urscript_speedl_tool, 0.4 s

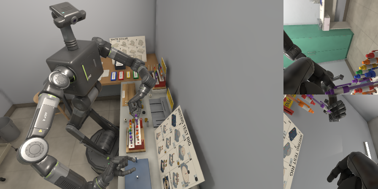R -71 694 286, 99 -16 -4, -3 -42 91, 9, tips 15 30 124, 16 64 125, 6 44 74, -10 41 66, -21 39 60. L -64 687 572, 11 64 -76, 99 3 16, 1, tips 16 -35 124, 16 -58 125, 7 -45 63, -10 -43 56, -22 -42 51. Base. Camera 928, -3 67 74, 100 4 0

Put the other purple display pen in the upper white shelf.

speedl(in_tool([0.000, 0.000, 0.000, 0.00, 0.00, 0.00]), a=5) # right
rq_move(230) # right
set_thumb([0.000, 0.000, 0.000]) # right
set_index([0.000, 0.000, 0.000]) # right
set_middle([0.000, 0.000, 0.000]) # right
set_ring([0.000, 0.000, 0.000]) # right
set_little([0.000, 0.000, 0.000]) # right
speedl(in_tool([0.019, 0.004, 0.015, 0.05, 0.05, 0.04]), a=5) # left
rq_move(255) # left
set_thumb([0.000, 0.000, 0.000]) # left
set_index([0.000, 0.000, 0.000]) # left
set_middle([0.000, 0.000, 0.000]) # left
set_ring([0.000, 0.000, 0.000]) # left
set_little([0.000, 0.000, 0.000]) # left
set_base([0.000, 0.000, 0.000])
